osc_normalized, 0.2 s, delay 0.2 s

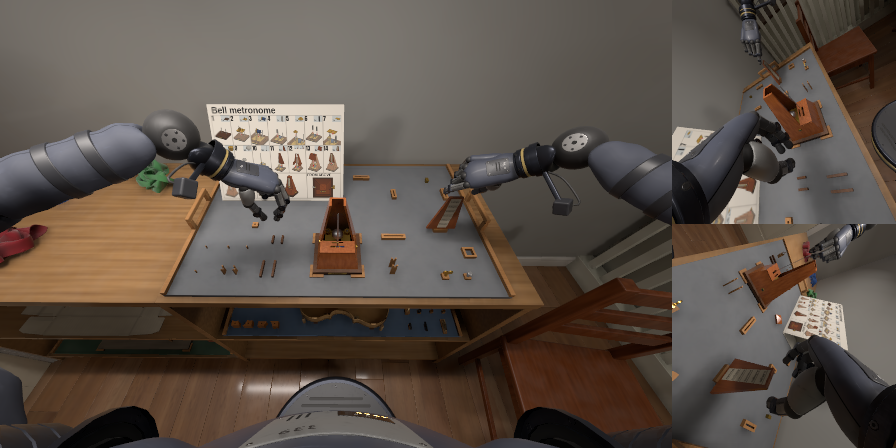R 580 -323 1003, 49 0 -87, 0 100 0, 38, tips 15 10 124, 15 83 125, 6 44 74, -10 40 66, -22 39 60. L 475 147 1027, 0 0 -100, -26 97 0, 13, tips 15 -33 124, 24 -60 125, 6 -61 126, -10 -40 66, -22 -39 60. Base. Head 0 50. Camera 128 0 1410, 64 0 -77, 0 -100 0

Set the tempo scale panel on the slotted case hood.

[0.001, 0.002, -0.023, 0.000, 0.000, 0.000, 0.20, 0.000, 0.000, 0.000, 0.000, 0.000, 0.000, 0.000, 0.000, 0.000, 0.000, 0.000, 0.000, 0.000, 0.000, 0.000, 0.000, 0.000, 0.000, 0.000, 0.000, 0.000, 0.74, 0.000, 0.000, 0.000, 0.000, 0.000, 0.000, 0.000, 0.000, 0.000, 0.000, 0.000, 0.000, 0.000, 0.000, 0.000, 0.000, 0.000, 0.000, 0.000, 0.000]
